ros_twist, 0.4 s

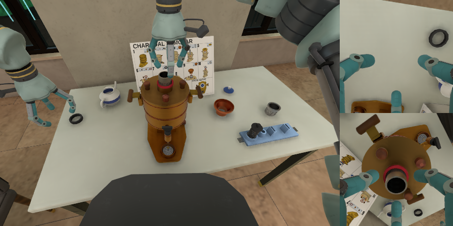R 530 -6 319, -1 -1 -100, -55 84 0, 60, tips 0 -38 147, 33 19 146, -33 19 146. L 465 384 184, 0 0 -100, 66 75 -1, 73, tips 0 44 146, 39 -22 146, -39 -23 146. Base. Camera 105 1 571, 67 -1 -74, -2 -100 0

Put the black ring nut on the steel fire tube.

right_twist: {linear: {x: -0.069, y: -0.096, z: 0.012}, angular: {x: 0.00, y: 0.00, z: 0.00}}
right_gripper: {position: 0.060}
right_thumb: {thumb_x: 0.000, thumb_y: 0.000, thumb_z: 0.000}
right_index: {index_x: 0.000, index_y: 0.000, index_z: 0.000}
right_middle: {middle_x: 0.000, middle_y: 0.000, middle_z: 0.000}
left_twist: {linear: {x: 0.162, y: 0.078, z: -0.143}, angular: {x: 0.01, y: 0.00, z: 0.06}}
left_gripper: {position: 0.074}
left_thumb: {thumb_x: 0.000, thumb_y: 0.000, thumb_z: 0.000}
left_index: {index_x: 0.000, index_y: 0.000, index_z: 0.000}
left_middle: {middle_x: 0.000, middle_y: 0.000, middle_z: 0.000}
cmd_vel: {linear: {x: 0.000, y: 0.000}, angular: {z: 0.000}}
